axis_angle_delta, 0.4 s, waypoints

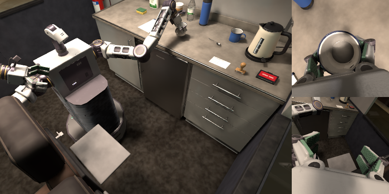R 347 -210 1175, 46 72 -51, 86 -51 5, 112. L 391 838 976, 25 43 -87, 87 -49 1, 83. Camera 1120 -311 1723, -47 44 -76, 73 68 -7

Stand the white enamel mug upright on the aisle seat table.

right position: 0.0 -0.1 0.0; rotation: 1.00 -0.02 -0.09 0.1
left position: 6.6 -8.4 3.9; rotation: 0.00 0.00 -1.00 6.8; gripper: 7.0
